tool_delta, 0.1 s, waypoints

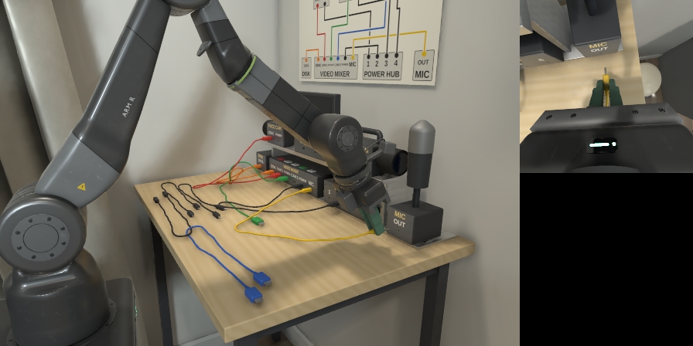R 230 324 722, 42 89 17, 38 0 -93, 10. Base. Camera 375, -1 27 96, 100 3 0

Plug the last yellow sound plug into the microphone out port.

R515496523503500495490 B500500500
